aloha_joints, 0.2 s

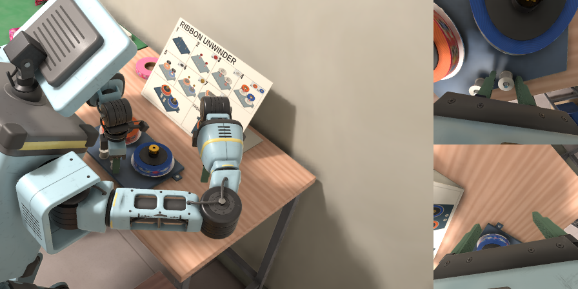R joints 120 50 -81 104 93 -100 96, 507 -261 967, 0 0 -100, -67 -74 0, 110. L joints 123 6 -99 111 -89 81 -107, 352 -46 879, 0 0 -100, -52 -85 0, 41. Torso joints 383. Base. Camera -331 -908 2054, 58 43 -69, 70 -70 15
[2.150, 0.097, -1.722, 1.938, -1.549, 1.411, -1.860, 0.38, 2.090, 0.873, -1.412, 1.810, 1.623, -1.739, 1.682, 1.00, 0.383, 0.000, 0.000, 0.000]

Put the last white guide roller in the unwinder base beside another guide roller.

[2.168, 0.101, -1.698, 1.940, -1.523, 1.428, -1.863, 0.38, 2.090, 0.873, -1.412, 1.810, 1.623, -1.739, 1.682, 1.00, 0.383, 0.000, 0.000, 0.000]
